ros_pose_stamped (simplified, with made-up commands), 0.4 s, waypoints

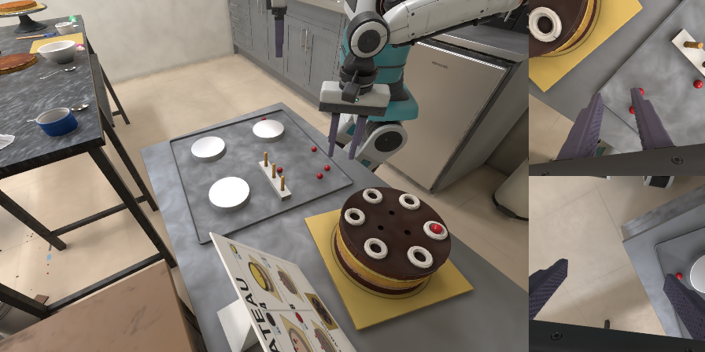R 372 -15 218, 0 0 -100, 0 100 0, 128. L 201 502 144, -1 1 -100, 98 -17 -1, 38. Base. Camera 332 985 545, 9 -70 -71, -100 -8 -5
right_pose: {position: {x: 0.3723, y: -0.0154, z: 0.2180}, orientation: {x: 0.000, y: 1.000, z: -0.001, w: 0.000}}
right_gripper: {position: 0.1280}
left_pose: {position: {x: 0.2009, y: 0.5019, z: 0.1440}, orientation: {x: -0.766, y: -0.643, z: 0.001, w: 0.005}}
left_gripper: {position: 0.0376}
base: {forward: 0.0000, left: 0.0000, turn_left: 0.000}

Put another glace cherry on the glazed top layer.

right_pose: {position: {x: 0.3722, y: -0.0150, z: 0.2179}, orientation: {x: 0.000, y: 1.000, z: 0.000, w: 0.000}}
left_pose: {position: {x: 0.2347, y: 0.4586, z: 0.0860}, orientation: {x: -0.762, y: -0.647, z: 0.000, w: -0.005}}
base: {forward: -0.0002, left: -0.0001, turn_left: 0.000}
